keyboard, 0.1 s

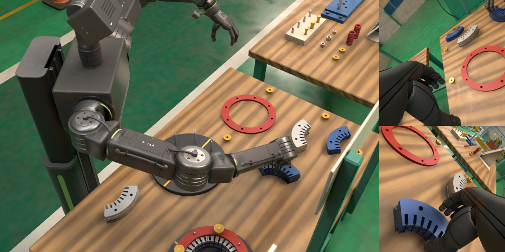R 291 1109 883, 0 100 0, 42 0 91, 53, tips 13 7 105, 18 73 106, 3 73 105, -10 73 102, -23 75 92. L 121 935 1341, 0 100 0, -94 0 34, 58, tips 12 -4 105, 18 -75 105, 3 -75 105, -11 -75 102, -23 -76 91. Base. Camera 1172, -1 72 69, 100 1 0

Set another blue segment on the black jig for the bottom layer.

B 3 0 0.4
